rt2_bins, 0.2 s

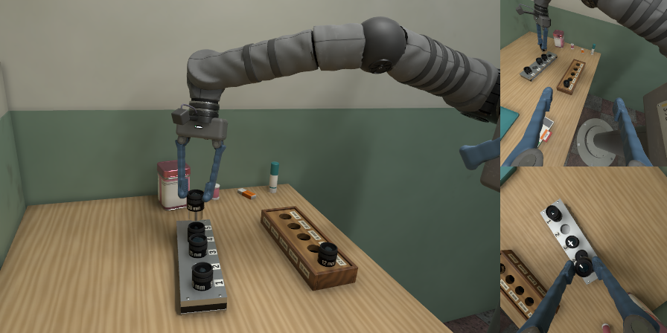R 704 -326 138, 13 22 -97, 85 -52 -1, 36. L 332 21 328, 17 -76 -63, -98 -21 0, 124. Camera 860 378 471, -34 -87 -35, -94 34 7

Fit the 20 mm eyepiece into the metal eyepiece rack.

0 127 118 114 128 128 128 201 128 128 128 128 128 128 0
